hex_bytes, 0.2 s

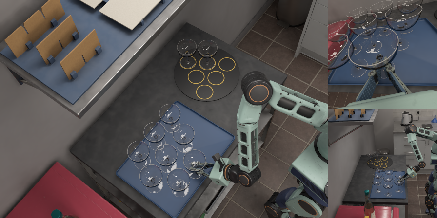R -10 1581 572, -70 62 35, 45 0 89, 8. Camera 1623, -8 88 48, 100 9 0

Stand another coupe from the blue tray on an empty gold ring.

8628067AE7E180281FF53
